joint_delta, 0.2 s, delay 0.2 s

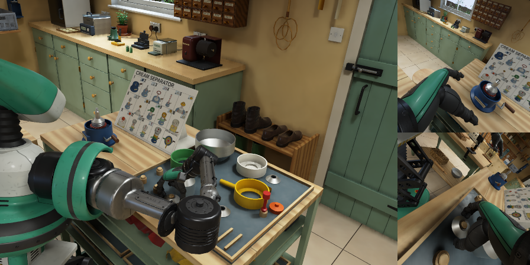R joints 98 115 -94 125 123 -67 -67, 316 -358 25, 0 3 -100, 35 94 2, 62, tips 15 8 124, 24 85 125, 6 85 126, -10 40 66, -22 39 60. L joints 46 76 -26 113 84 -42 67, 577 242 171, 25 -78 -57, -95 -31 1, 96, tips 15 12 123, 23 -106 124, 6 -106 125, -10 -40 66, -21 -39 60. Torso joints 194. Base. Camera -562 -569 738, 88 13 -45, 17 -98 5

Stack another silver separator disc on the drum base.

R500500499500500501500488t500507500i500495500m500495500r500500500l501500500 Lt500500500i499500500m500500500r500500500l501500500 B500500500
